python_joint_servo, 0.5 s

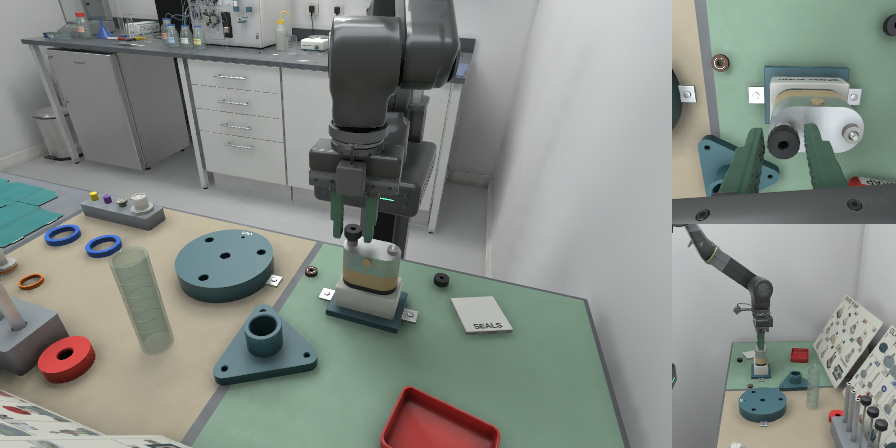R joints -18 34 93 0 54 -169, 513 79 986, -1 0 -100, -11 99 0, 32. Torso joints 500. Base. Camera 940 200 1279, -80 -27 -54, -34 94 2
arm.servo_j([-0.312, 0.589, 1.623, 0.004, 0.937, -2.945])
arm.gripper.move(0.032)
torso.move(0.500)
base.move(0.000, 0.000, 0.000)

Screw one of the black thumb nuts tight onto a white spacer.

arm.gripper.move(0.000)
